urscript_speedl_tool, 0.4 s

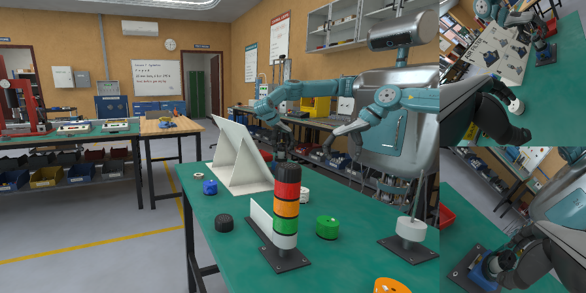R 282 278 1053, 0 100 1, 96 0 30, 49, tips 14 15 124, 24 79 126, 6 79 125. L 409 235 759, 0 100 0, 89 0 -46, 60, tips 15 -9 124, 21 -84 125, 4 -84 125. Base. Camera 398, 0 25 97, 100 2 0

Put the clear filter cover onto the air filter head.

speedl(in_tool([0.000, -0.001, 0.002, 0.00, 0.00, 2.11]), a=5) # right
rq_move(162) # right
set_thumb([0.000, 0.000, 0.000]) # right
set_index([0.000, 0.000, 0.000]) # right
set_middle([0.000, 0.000, 0.000]) # right
speedl(in_tool([0.000, 0.000, 0.000, 0.00, 0.00, 0.00]), a=5) # left
rq_move(94) # left
set_thumb([0.000, 0.000, 0.000]) # left
set_index([0.000, 0.000, 0.000]) # left
set_middle([0.000, 0.000, 0.000]) # left
set_base([0.000, 0.000, 0.000])
